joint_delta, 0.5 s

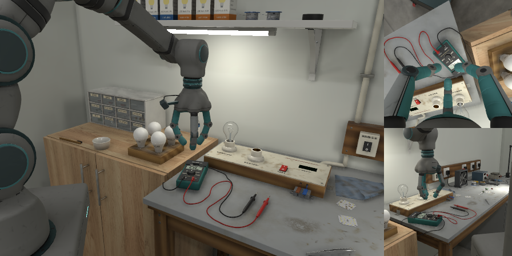R joints -44 11 20 87 0 62 -38, 468 334 149, 1 0 -100, 14 99 0, 38, tips 0 -29 179, 25 14 179, -25 14 178. Camera 247 -525 498, 24 92 -32, 97 -24 2

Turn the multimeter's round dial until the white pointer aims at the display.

R500501498497500508500501t500499500i500500500m500500500
